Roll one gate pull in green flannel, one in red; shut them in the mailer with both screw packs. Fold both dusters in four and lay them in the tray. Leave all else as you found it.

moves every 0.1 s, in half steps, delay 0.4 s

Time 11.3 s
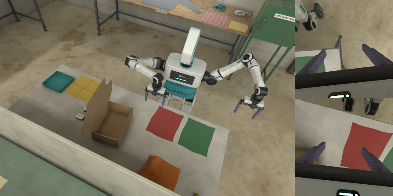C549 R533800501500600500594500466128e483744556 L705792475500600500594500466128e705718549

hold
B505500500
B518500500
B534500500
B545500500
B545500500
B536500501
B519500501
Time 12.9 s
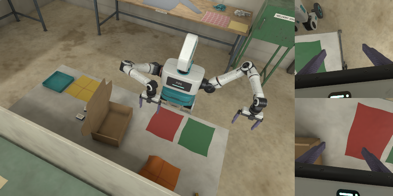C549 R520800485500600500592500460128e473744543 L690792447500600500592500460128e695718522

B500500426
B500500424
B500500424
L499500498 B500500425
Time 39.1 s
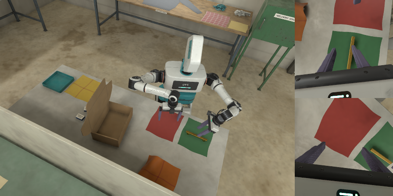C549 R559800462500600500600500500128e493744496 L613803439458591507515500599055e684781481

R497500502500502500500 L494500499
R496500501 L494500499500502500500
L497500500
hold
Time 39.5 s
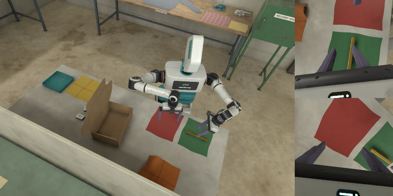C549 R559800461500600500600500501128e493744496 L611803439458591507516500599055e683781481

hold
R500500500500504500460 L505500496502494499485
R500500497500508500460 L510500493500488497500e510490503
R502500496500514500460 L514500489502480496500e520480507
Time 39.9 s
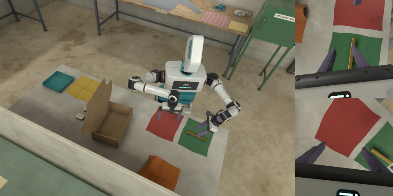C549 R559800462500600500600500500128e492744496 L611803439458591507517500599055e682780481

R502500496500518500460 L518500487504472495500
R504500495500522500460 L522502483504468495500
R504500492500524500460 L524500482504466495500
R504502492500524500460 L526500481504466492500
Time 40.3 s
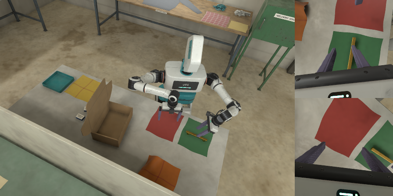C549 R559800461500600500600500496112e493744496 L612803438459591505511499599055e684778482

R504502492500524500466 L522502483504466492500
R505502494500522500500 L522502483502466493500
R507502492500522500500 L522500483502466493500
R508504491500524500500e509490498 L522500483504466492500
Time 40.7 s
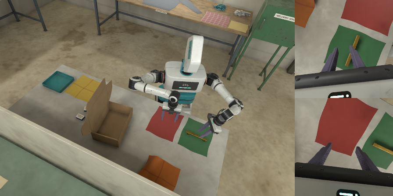C549 R559800460500600500598500481074e494744496 L616803434462593499489496599040e686777483

R507504490500524500500 L520502483505466494500
R507504492500524500500 L518502484504466495500
R507504492500524500500 L518502487502466493500e500484500
R507504490500524500500 L518502487504466492500e502476503
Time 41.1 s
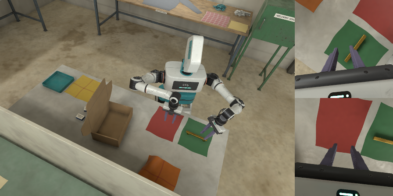C549 R561801458500600500593500462040e496742495 L622803430469595492461495592040e688774483

R509502488499522498500 L516500485504466492500e494476499
R510504490499522498500 L515500486504466492500e490484497
R508506491500524500500 L512500489502466493500e488488494
R510504490500524500500 L512502489502466493500
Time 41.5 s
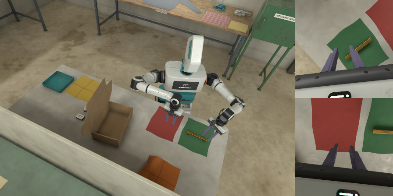C549 R562802457500600500585500448040e497742494 L625804427476596489441494580040e688773484

R510504490500524500500 L509502488502466493500
R509506488500524500500 L506502491505466494500e481480494
R509506488500524500500 L504500492505466494500e483472498
R509504488500524500500 L501500492504466495500e483480498
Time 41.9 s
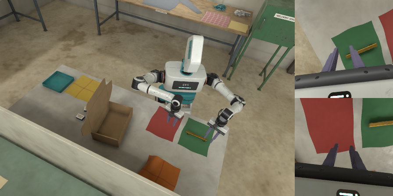C549 R564803454500600500574500433040e500741493 L629804424484598487422496562040e686769483

R510504487500524500500 L501502492503466498500
R512508486500524500500 L501504492504464499500
R512508486500524500500 L498504491503464500500
R511508484498524501500 L497508492503466500500
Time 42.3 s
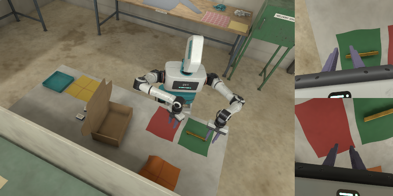C549 R566804452500600500561500421040e503741492 L630804422493599487408499540040e683765482

R512510483498524501500 L497510492504466502500
R514512482499524498500 L497512490504466502500
R514512482499526498500 L497512490504466502500
R514512482500526500500 L496512491504466499500
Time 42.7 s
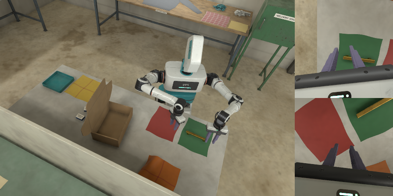C549 R568805449500600501545500411040e506741490 L630805420497599489401499513040e679763481

R517512482500524500500 L498514491504464499500
R517516482500524500500 L497516490503464500500
R517516482500524500500 L498518491504466502500
R518516481499524498500e524500492 L497518492504466502500
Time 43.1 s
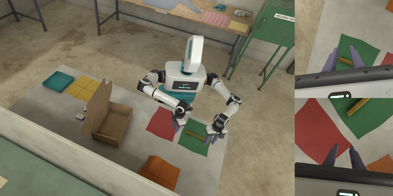C549 R571808445500600500527500404040e510741489 L629807418499600491401497487040e675764480

R520518483497526500500 L497520492503466500500
R521520484498526501500 L498520494503466500500
R521520484500524500500 L499522496504466502500
R522522486500524500500 L499524496504466502500
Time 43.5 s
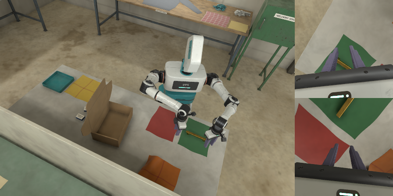C549 R575811441500600501509501400040e515742486 L629810416500600495408498461040e671764479

R523524487499526498500 L498524497503464500500
R524526489499526498500 L497526500503464500500
R524530489500526500500 L498532501503466500500
R527538489500524500500 L496538501500468500500
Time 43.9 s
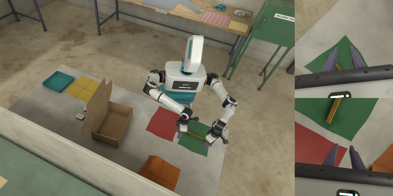C549 R579815438500600500490500401040e521743484 L628815415500600498421499438040e668766478

R526540491500522500500 L494540502500470500500
R518534494500518500500 L494534502500478500500
R514524495497512500500 L497524500500484500500
R508512497 L498512501
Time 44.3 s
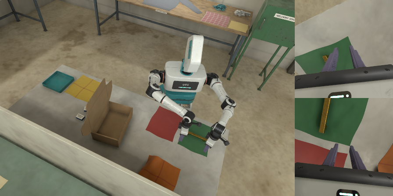C549 R584821435500600500470500405040e526746482 L628821415500600500440500420040e666769477

R503504500
R500500500500500500500
hold
hold
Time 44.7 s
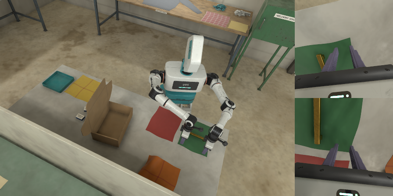C549 R589828434500600500457500410040e531750480 L627828415500600500456500410040e667773477

R501504502 L500504500
R501508502 L501508502
R500512500 L501512502
R500512500 L501512502
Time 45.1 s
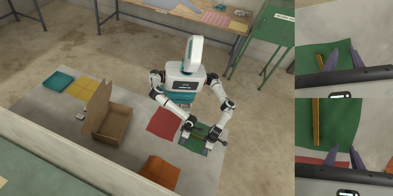C549 R589829433500600500457500410040e531750480 L627829415500600500457500410040e667773477

R501510502 L501510502
R501508502 L501510502
R501506502
hold
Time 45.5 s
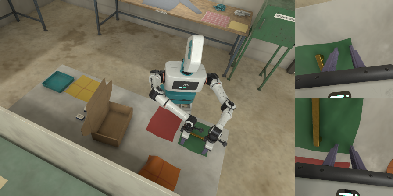C549 R589830434500600500457500410040e531751480 L627831415500600500456500410040e668774477

hold
hold
R500502500 L500502500
R500504500 L500504500
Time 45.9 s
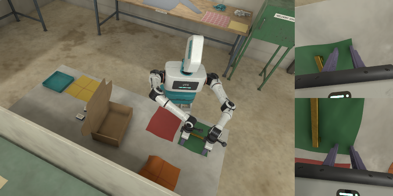C549 R589832434500600500457500410040e531751480 L627832416500600500456500410040e668775477

L502504499
R500502500
hold
hold
R500502500500500500497 L498502501500500500497
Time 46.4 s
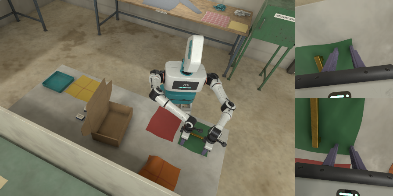C549 R589833434500600500457500410040e531752480 L627833416500600500456500410040e668775477

hold
R501502504 L502502503
R503502508 L505504506500500500497
R504502509500500500497 L506502511
R504502509 L506502511500500500497
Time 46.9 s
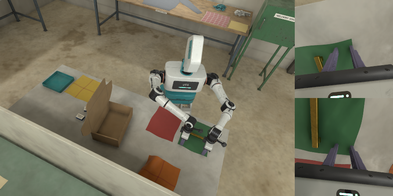C549 R589833434500600500457500410040e531752480 L627833416500600500456500410040e668775477

R504502509500500500497 L504502509
R504502509 L504502509500500500497
R504502509502500499497 L504502509
R504502509 L504502509503500500497
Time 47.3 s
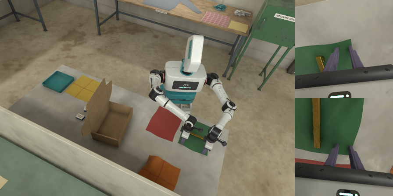C549 R590833435500600499457499410034e531751480 L628833417500600500456500410032e671776478

R502502506500500500497
L501502502500500500497
R500502500500500500497
L500502500500500500497
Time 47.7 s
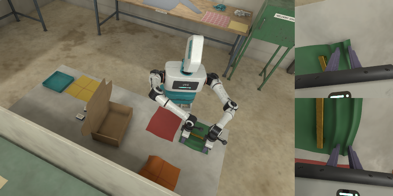C549 R591833437500600500457500410028e531751480 L629833419500600500457500410026e674776478

R500502500500500500497
L500502500500500500497
R500502500500500500497
L500502500500500500497
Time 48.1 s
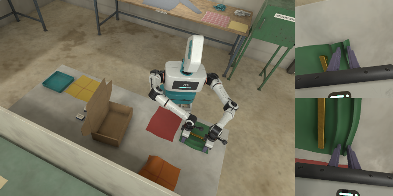C549 R591833438500600500457500410022e531751480 L629833420500600500457500410020e675776479

R500502500500500500493 L500502500500500500493
L500502500500500500494
R500502500500500500497 L502502499500500500496
L502502499502500499497
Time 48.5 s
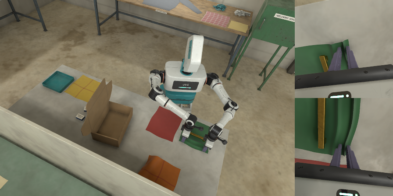C549 R591833438500600499457500410016e531751480 L629833420500600500457500410014e675776479

R500502500500500500497
L500502500500500500500
L500502500500500500497
hold
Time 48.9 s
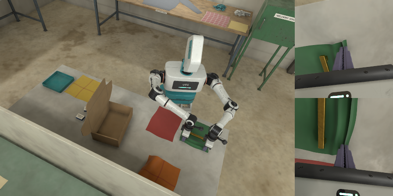C549 R591833438500600499457500410002e531751480 L629833420500600500456500410002e674776479

hold
R500496500 L500496500
R500490500 L500490500
R500480503 L501480502
R501474504 L501474504
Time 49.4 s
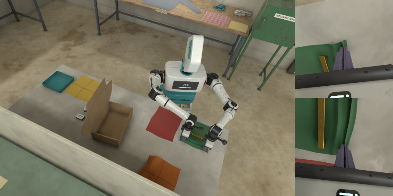C549 R591833438500600499457500410002e531751480 L629833420500600500457500410002e674776479

R502472506 L503472508
R503472508e508478507 L504472509
R506472511e506478508 L506472511
R508474517 L508472514
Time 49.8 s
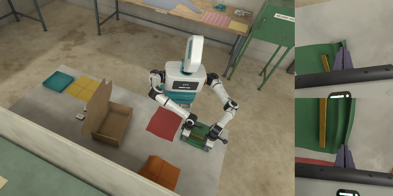C549 R592830438500600499457500410002e530749481 L629830420500600500457500410002e674775479

R509476518 L510476517
R510478520 L510478520
R511480522 L511482522e526486511
R511484524501500502500 L512484526e526480511
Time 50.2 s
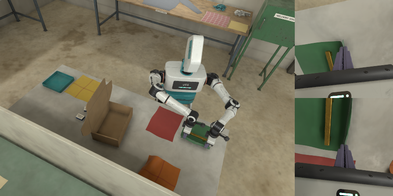C549 R593823441500600499457499410002e531745483 L631823423500600500457500410002e677772479

R512488526 L513486528e531486514
R513490528 L512490526e528486514
R513490528 L513492528e529482515
R512496529 L513496528e530490517
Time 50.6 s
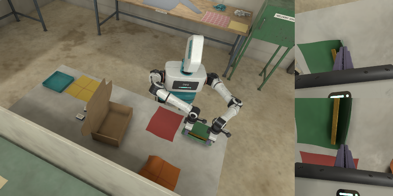C549 R595819446500600499457500410002e531741484 L633819428500600500457500410002e682769481

R515500529502500499500 L513498528e529498515
R515504529 L513504528e525502513
R512510526 L512510526
R510516523 L513516523
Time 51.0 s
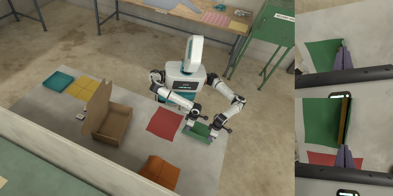C549 R598817452500600500457499410002e531739485 L636817434500600500457500410002e689766485

R509520518 L510520520
R506520515 L506520515
R504518509 L504518509
R502514506 L504514505
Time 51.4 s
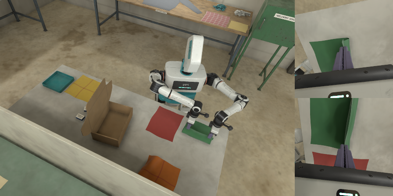C549 R600818457500600500457500410002e532738486 L638818439500600500457500410002e693767487

R502508503 L502508503
hold
hold
hold
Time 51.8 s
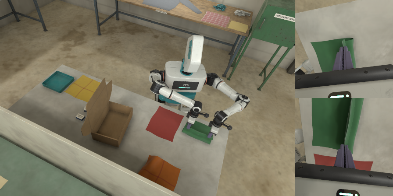C549 R602823460500600500457500410002e533739485 L640823442500600500456500410002e696769489

R500502503 L501502502
R502506506 L504506505
R502506506 L503508508
R502506506 L502506506
R502504503 L502504503
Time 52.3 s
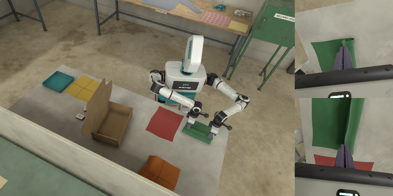C549 R602823460500600500457500410002e533739485 L640823442500600500457500410002e697769489

hold
hold
hold
R501500502500500500538 L500500500500500500538
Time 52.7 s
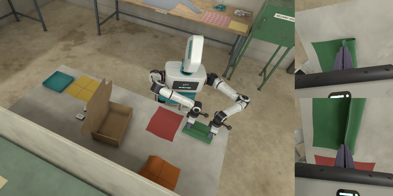C549 R602824461500600500457500410002e533740485 L640825443500600500457500410002e698770490

hold
hold
hold
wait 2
L500498500
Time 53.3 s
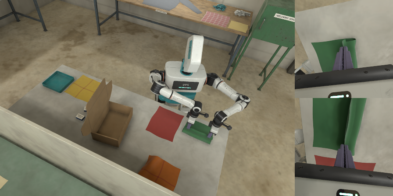C549 R603824461500600500457500410004e533740485 L640825443500600500457500410002e698770490

R501498504 L502498503
R503498508 L503498508
R507498512 L505498514
R508496517 L508496517
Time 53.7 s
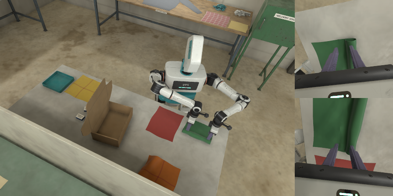C549 R603824461500600500457500410040e533740485 L640825443500600500457500410040e698770490

R508494521 L510494520
R511492524 L513492523
R513492528 L513490528
R516492531 L516490531
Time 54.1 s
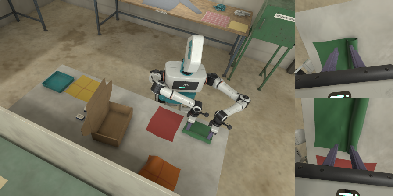C549 R603824463500600500457500410040e534739485 L641824445500600500456500410040e699770490

R517492532 L515494534
R517498535 L517498535
R517504535 L517504535
R517510535 L517512535
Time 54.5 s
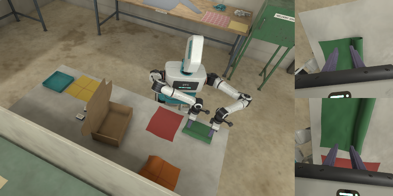C549 R606822469500600500457500410040e535737487 L644822451500600500457500410040e704770495

R517516532 L515518534
R515520529 L515520529
R510522523e515496504 L511520522
R506518515e511496502 L506518515
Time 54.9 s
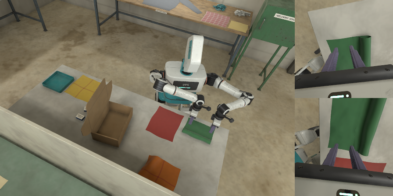C549 R609822476500600500457500410040e538735488 L647822457500600500457500410040e708770498

R503512508 L503514508
R502508503 L502508503
hold
hold
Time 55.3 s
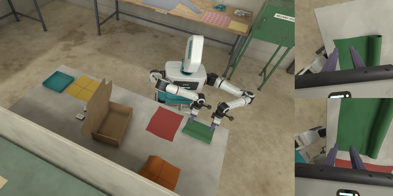C549 R612826482500600500457500410040e541735488 L650826464500600500457500410040e713772503

hold
R500516493 L501514494
R500528490 L500528490
R501526492 L500526493
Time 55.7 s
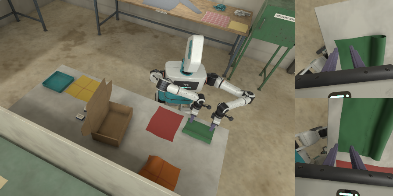C549 R613828483500600500457500410040e542735488 L651828465500600500457500410040e714773504

R502514496 L500514497
R500506500 L500506500
hold
hold
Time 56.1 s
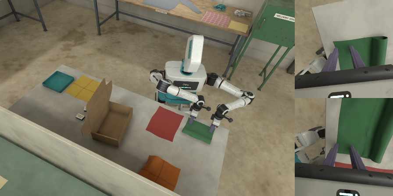C549 R613832482500600500457500410040e543737487 L651832464500600501457501410040e714774503

R500502500500500500494 L500502500500500500494
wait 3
R498502501500500500494
L500502500500500500494
R500502500500500500494
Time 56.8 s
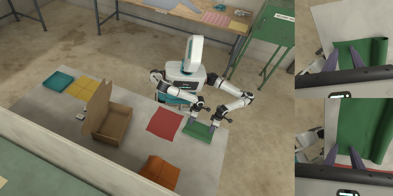C549 R613833481500600500457500410040e543738486 L651833463500600500457500410040e714775503

L500502500500500500494
R500502500500500500494
L500502500500500500494
R498502501500500500494
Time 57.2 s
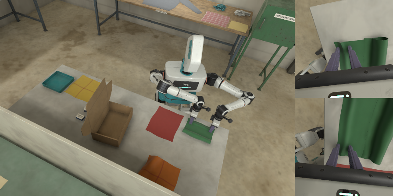C549 R613833482500600500457500410024e543738486 L651833463500600500457500410028e714775503

L501502502500500500494
R500502500501500502496
L500502500500500500497
R500502500500500500497
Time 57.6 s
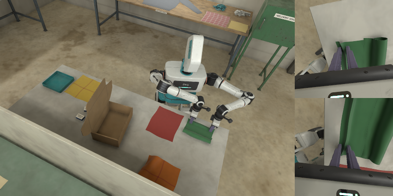C549 R613833481501600500457500410018e543738486 L651833463500600500456500410017e714775503

L500502500500500500497
hold
hold
hold
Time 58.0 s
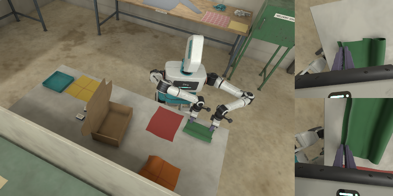C549 R613833481500600500457500410006e543738486 L651833463500600500456500410006e714775503

R498502497 L499502496
R496502495 L498502494500500500504
R496502495 L498502494
R496502495 L498502494
R497502492 L498502494
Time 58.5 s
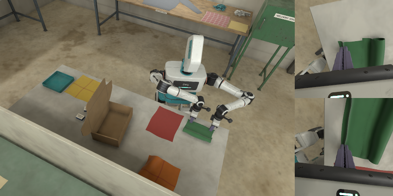C549 R613833481500600500457500410002e543738486 L651833463500600500456500410002e714775503

R497502492 L498502494
R495502494 L498502494
R496502495 L498502494
hold
